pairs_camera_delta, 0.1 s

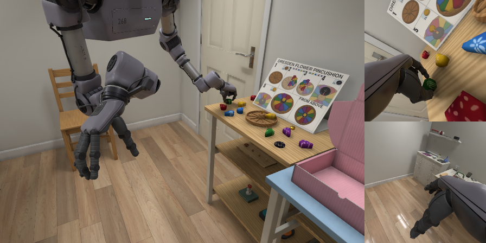R -149 89 520, 23 96 16, -61 27 -75, 96, tips 15 -12 123, 26 105 124, 5 106 125, -16 106 122, -40 102 103. L 287 -134 1447, 10 66 74, -89 39 -23, 18, tips 15 -23 124, 22 -69 126, 5 -43 74, -11 -40 66, -27 -38 59. Base. Camera 566, -1 -89 -45

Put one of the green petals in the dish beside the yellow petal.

R: position x=+0 y=+0 z=+0 | L: position x=+0 y=+1 z=+0 rotation rx=-0.1 ry=+0.1 rz=+0.0 grip=-5 thumb thumb_x=+1 thumb_y=-4 thumb_z=-1 index index_x=+0 index_y=+5 index_z=-1 middle middle_x=+0 middle_y=+0 middle_z=-1 ring ring_x=+0 ring_y=+0 ring_z=-1 little little_x=+0 little_y=+0 little_z=-1 | base forward=+0 left=+0 turn_left=+0.0
